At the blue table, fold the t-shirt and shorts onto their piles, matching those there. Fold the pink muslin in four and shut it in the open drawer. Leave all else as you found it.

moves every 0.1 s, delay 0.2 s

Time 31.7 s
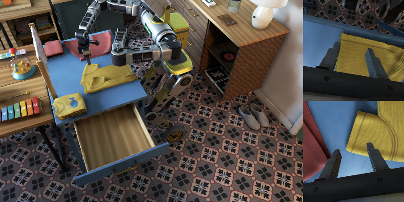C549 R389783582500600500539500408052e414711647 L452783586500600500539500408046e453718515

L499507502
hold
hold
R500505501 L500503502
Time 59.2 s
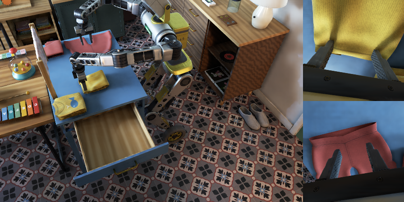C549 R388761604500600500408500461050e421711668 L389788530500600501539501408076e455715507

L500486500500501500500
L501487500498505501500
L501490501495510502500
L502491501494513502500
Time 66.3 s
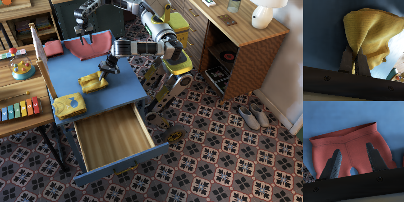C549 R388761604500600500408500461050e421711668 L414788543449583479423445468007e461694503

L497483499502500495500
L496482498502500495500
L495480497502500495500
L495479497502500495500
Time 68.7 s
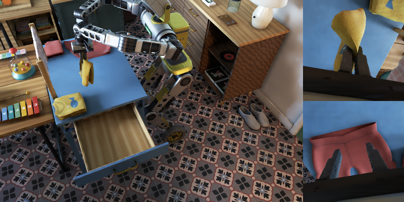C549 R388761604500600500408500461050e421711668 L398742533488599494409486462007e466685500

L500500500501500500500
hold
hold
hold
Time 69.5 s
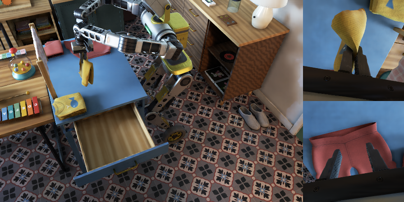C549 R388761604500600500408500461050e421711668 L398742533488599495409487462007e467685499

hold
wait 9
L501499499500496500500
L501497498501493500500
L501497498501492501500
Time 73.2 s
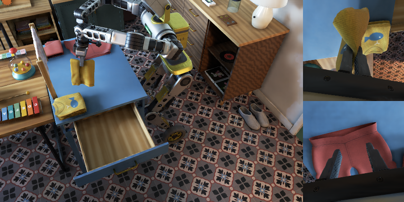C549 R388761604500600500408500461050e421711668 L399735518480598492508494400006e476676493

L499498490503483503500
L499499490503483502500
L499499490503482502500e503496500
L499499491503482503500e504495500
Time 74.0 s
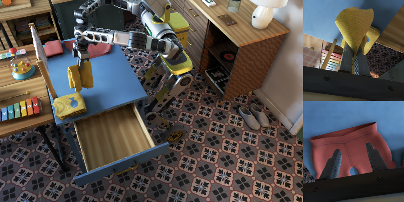C549 R388761604500600500408500461050e421711668 L398734509476597491557506418006e479674491

L497499491504483503500
L497500491503484503500
L497500491503484503500
L496499491504484503500
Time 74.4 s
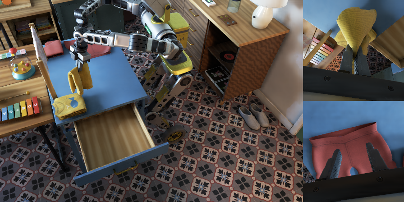C549 R388761604500600500408500461050e421711668 L397734505475596490576514437006e479676489

L496500492504484503500
L496500492504484503500e499506495
L496500493504485503500
L496501492504486503500
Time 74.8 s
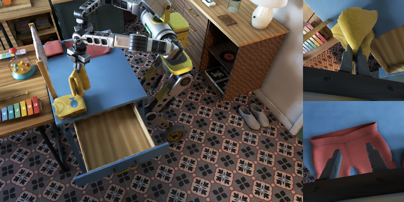C549 R388761604500600500408500461050e421711668 L395733502473596489588520458006e479677488

L496500493503486503500
L496500494503486503500
L496500494504486502500
L495500494504487502500
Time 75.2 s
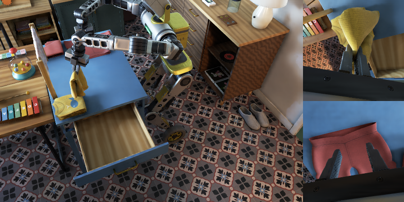C549 R388761604500600500408500461050e421711668 L393734498471595488594526480006e479678487

L495500495503488503500
L496501495503488503500
L496500495503488502500e497506498
L495500495503489502500
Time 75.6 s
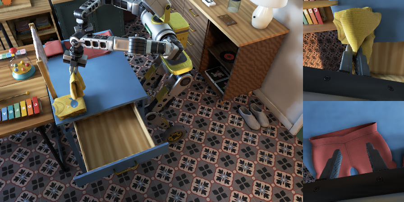C549 R388761604500600500408500461050e421711668 L391734496470595488595530498006e478679488

L495500495503489502500
L495500497503490502500
L496501497503491502500
L496501497503491502500
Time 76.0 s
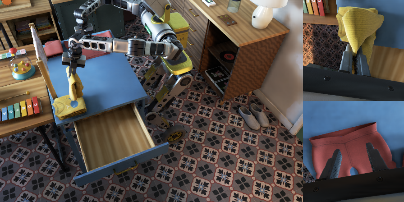C549 R388761604500600500408500461050e421711668 L389734494469594487593532516006e477681487

L496500497502491502500
L496500498502492502500
L496500498502493502500
L494500497500496505500
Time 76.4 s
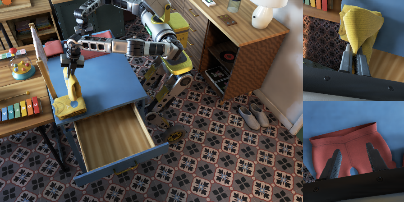C549 R388761604500600500408500461050e421711668 L387734493469594487589534530006e476682488

L492500496497499508500
L490500495496500510500
L488501495496500510500e503503494
L487501494496500510500e501505495
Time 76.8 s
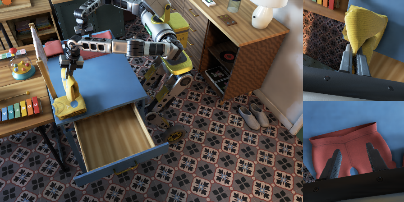C549 R388761604500600500408500461050e421711668 L385734491463591484584541536006e476682487

L486502494496500510500
L485501493495500510500
L484501493496500509500
L484502494496500509500
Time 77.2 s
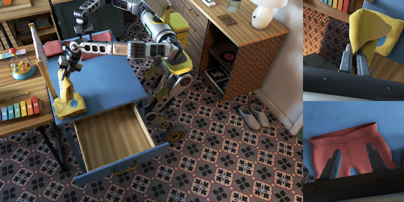C549 R388761604500600500408500461050e421711668 L379735489449584479577555533006e477683485

L485502494496500510500e497509496
L486501495496500510500e498510494
L488501494496500510500e499508495
L490500495495500510500e500510494
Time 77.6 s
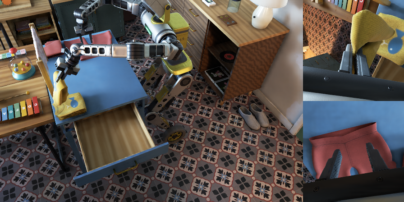C549 R388761604500600500408500461050e421711668 L371736486437573474567569528006e476687484

L492501496496500509500e500512493
L495500497498500506500
L498500499
hold
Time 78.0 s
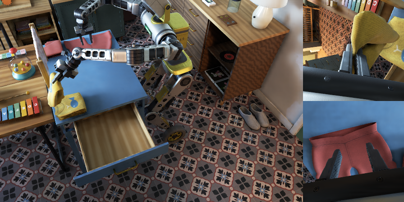C549 R388761604500600500408500461050e421711668 L367736484427562470557579524006e476690482

hold
hold
hold
hold
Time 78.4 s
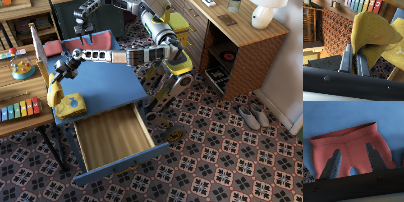C549 R388761604500600500408500461050e421711668 L367736484427561470556579524006e476691482

hold
hold
hold
hold
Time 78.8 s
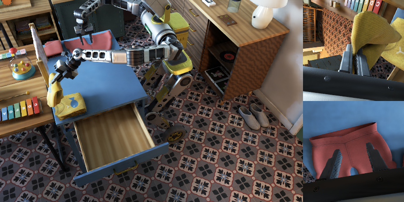C549 R388761604500600500408500461050e421711668 L367736484427561470556579524006e476691482

hold
L497500498500500499500
L492500497
L489501496501500499500
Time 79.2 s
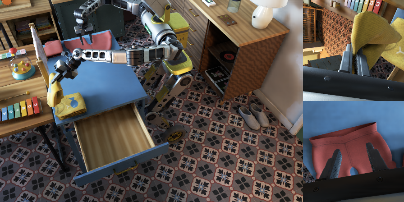C549 R388761604500600500408500461050e421711668 L367736484427561470557579524006e475691483

L487502495501500498500
L486503493
L486506494501500499500
L487508494501500498500
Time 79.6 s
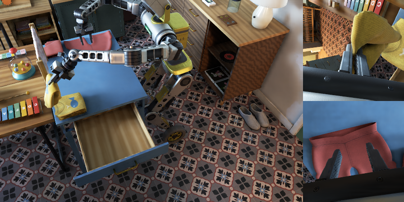C549 R388761604500600500408500461050e421711668 L361736482429564470559577525006e471694486

L488510495
L491512496500500499500
L494513497501500499500
L497511499501500499500
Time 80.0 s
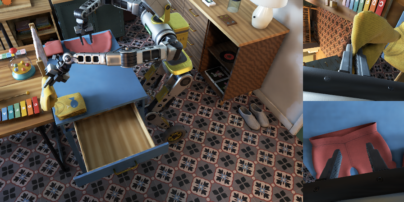C549 R388761604500600500408500461050e421711668 L356741479431566471561575525006e466700490

L499510500500500499500
L503506502
L508503503499500501500
L512502504499499502500e510489489
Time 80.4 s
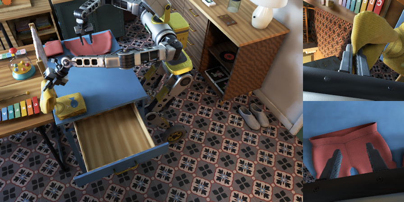C549 R388761604500600500408500461050e421711668 L355745479432567471562574526006e465703491

L513503505500500502500e510487490
L514505506500500502500e512490489
L516506507499500502500e513496486
L517507507499500502500e513502484
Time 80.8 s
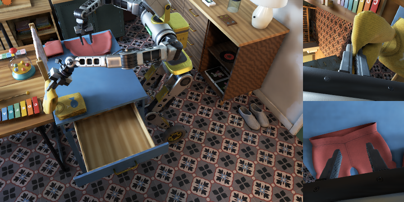C549 R388761604500600500408500461050e421711668 L360747481430565471560576525006e469698486

L517507507499500502500e512507484
L516509507499500502500e512509485
L516509507499500502500e511511486
L515510507499500502500e510513487
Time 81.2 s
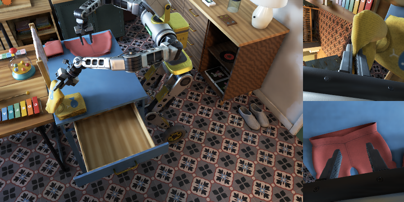C549 R388761604500600500408500461050e421711668 L368750484428562470558578524006e475700479

L514511506499500502500e509516488
L512511505499500502500e508515490
L511510505500500502500e506516492
L509508504500500502500e506514493
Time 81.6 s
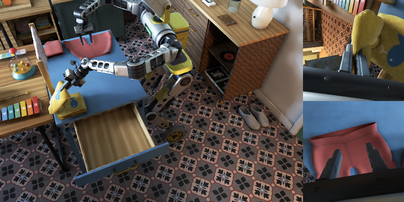C549 R388761604500600500408500461050e421711668 L374755487426560469555580523006e479706473

L507507503499500502500e506512494
hold
L501501500
hold
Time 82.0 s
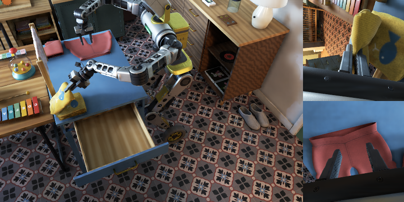C549 R388761604500600500408500461050e421711668 L378758489424557469553582522006e481711471

hold
L500500500
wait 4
L502502501500500501500
L505504501499500502500
L506506501499500502500e504514496
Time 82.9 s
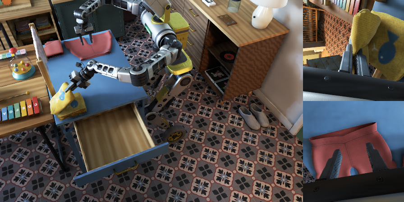C549 R388761604500600500408500461050e421711668 L378758488424557468553582522006e481711471

L507508502499500502500e505519495
L507509502499500502500e507519496
L508508502499500502500e508518495
L508509502499499502500e506519497
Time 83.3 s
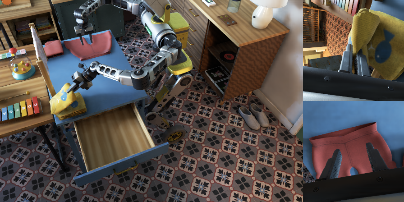C549 R388761604500600500408500461050e421711668 L381761489423554468550584521006e484718469

L508510502499500502500e507518497
L508512502499500502500e507519498
L508512502499500502500e507520499
L507512502499500502500e506519500
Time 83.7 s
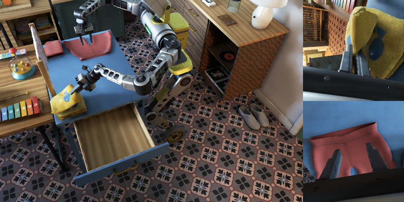C549 R388761604500600500408500461050e421711668 L384765490421552467548586520006e487726467

L506512502499500502500e507519500
L505512502500500502500e506518501
L505511502499500502500e506516501
L504510502499500502500e505515502
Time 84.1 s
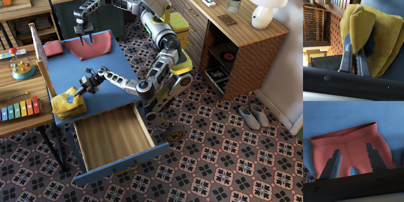C549 R388761604500600500408500461050e421711668 L387770491420549466546587519006e489733467

L503509501499500502500e506515502
L503508501499500502500e505513502
L502507501499500502500e504511502
L501504500
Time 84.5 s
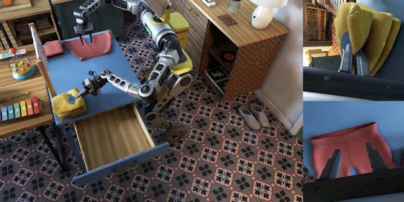C549 R388761604500600500408500461050e421711668 L389775491418546465543589518006e492741468

hold
hold
hold
L499499500500500500503
L499498500500500500512e501505501
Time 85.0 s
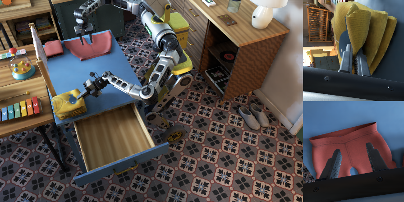C549 R388761604500600500408500461050e421711668 L390776492418545465542589517006e493743469

L499497500e502507502
L500498500500500500505e502506502
L503497501e503505501
L507498503500500500505e505506500
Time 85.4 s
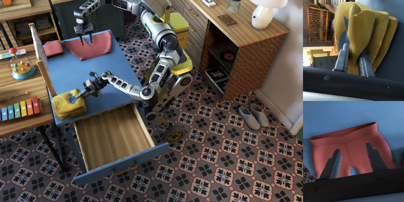C549 R388761604500600500408500461050e421711668 L389775492418545465541589517023e493745469

L508498503e506505499
L508498504e506506500
L509498504e507507500
L511499504e508506499
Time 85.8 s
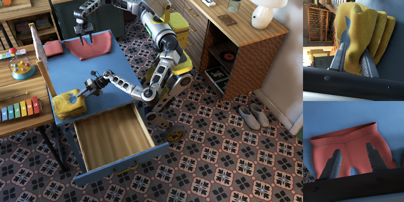C549 R388761604500600500408500461050e421711668 L392775493418545465542589517028e496747469

L512499505e508506499
L512498505500500500504e508506500
L512499506e508507500
L512498505e507506500
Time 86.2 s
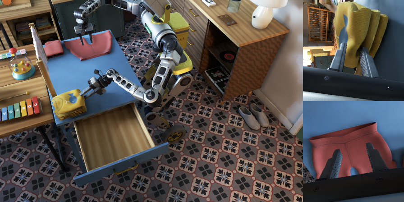C549 R388761604500600500408500461050e421711668 L397774495418545465542589517031e499750469

L514495507499501496500e506505500
L515490508497503493505e504502500
L516490509496504492500
L516489509496504492503
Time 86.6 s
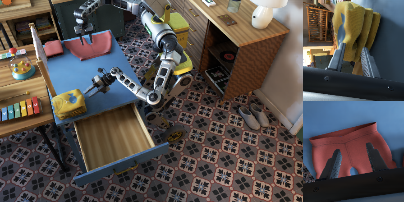C549 R388761604500600500408500461050e421711668 L403772498419548466545588516037e502752469

L516489509497504492500
L515490509497504492500
L509493506
L503498502
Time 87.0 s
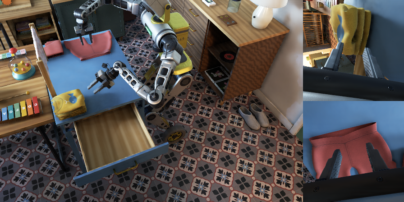C549 R388761604500600500408500461050e421711668 L410767502423555468556582507040e501749467

hold
hold
B497500499
B486500497
B472500493
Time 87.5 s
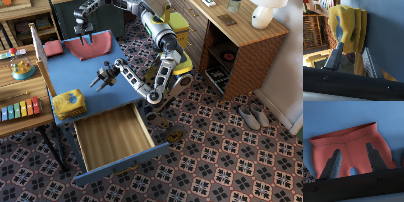C549 R388761604500600500408500461050e421711668 L412766502424557468558581506040e501748467

B458500489
B449501487
B443501486
B442501486
